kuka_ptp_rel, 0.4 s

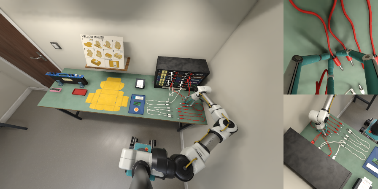R joints 92 54 -106 71 108 -73 -115, 634 -432 838, -2 23 -97, -60 77 19, 14, tips 0 -9 200, 19 11 200, -8 4 199. Torso joints 349. Base. Camera 78 0 1858, 50 9 -86, 16 -99 -1

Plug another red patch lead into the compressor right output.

PTP_REL {A1 -0.43, A2 -0.03, A3 0.10, A4 -0.02, A5 -0.25, A6 0.43, A7 0.21}
GRIP(14.9)
SET_thumb({thumb_x 0.0, thumb_y -2.8, thumb_z 0.3})
